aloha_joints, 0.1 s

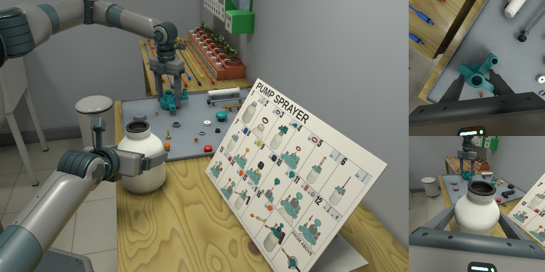R joints 57 23 -77 118 -116 37 -3, 455 188 94, 0 91 -42, 100 0 0, 117. L joints 95 102 -106 112 85 -80 87, 350 634 31, 0 0 -100, 97 -25 0, 72. Torso joints 630. Base. Camera 836 -485 593, -25 82 -51, 96 29 0
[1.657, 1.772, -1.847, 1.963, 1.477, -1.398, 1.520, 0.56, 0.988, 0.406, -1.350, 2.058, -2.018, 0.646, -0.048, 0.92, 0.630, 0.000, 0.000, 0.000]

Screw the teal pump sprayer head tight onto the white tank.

[1.682, 1.778, -1.769, 1.987, 1.511, -1.496, 1.514, 0.48, 0.987, 0.405, -1.350, 2.056, -2.014, 0.645, -0.049, 0.84, 0.630, 0.000, 0.000, 0.000]
